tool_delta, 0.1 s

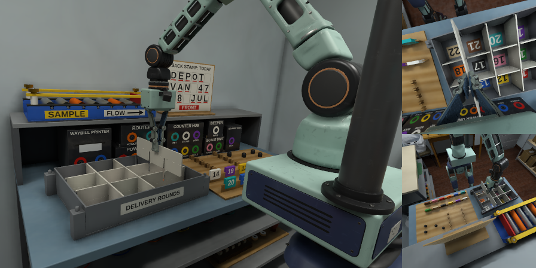R -123 240 808, 3 100 -4, -75 0 -67, 3. Base. Camera 1171, 2 23 97, 100 -9 0

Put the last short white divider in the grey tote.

R500500505500500500497 B500500500
